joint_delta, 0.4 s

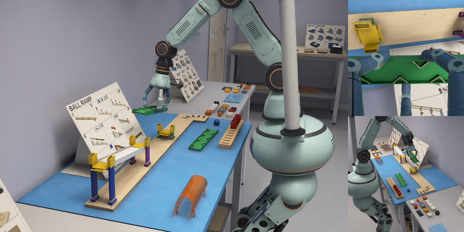R joints -4 21 108 18 37 -67, 475 84 173, 10 21 -97, 53 82 23, 66, tips 0 -39 146, 34 17 146, -39 23 147. Torso joints 272. Base. Camera -109 1710 679, 28 -91 -30, -95 -30 2

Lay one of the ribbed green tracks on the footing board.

R445508585598389445485t500504499i493501499m511492498 B500500500
